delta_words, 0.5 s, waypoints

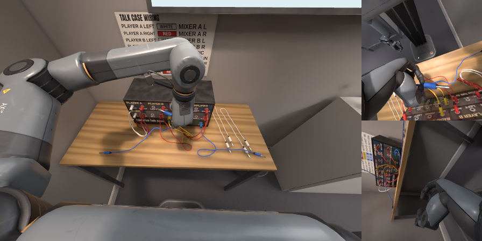R 147 705 -43, -95 -20 24, 12 49 87, 13, tips 17 26 108, 26 67 109, 6 44 75, -13 41 67. L -25 355 296, -22 78 59, -19 -63 76, 0, tips 16 -37 108, 24 -51 109, 6 -44 70, -13 -41 62. Base. Head 2 52. Camera 1441, 0 79 61, 100 0 0

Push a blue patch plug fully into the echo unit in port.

R right 0t500499501i500500500m500500500r500500499 L right 50 down 72 away 19 tipaway 7 cw 28 tipright 3t502495497i499506496m500500499r500500500 B500500500 E499500
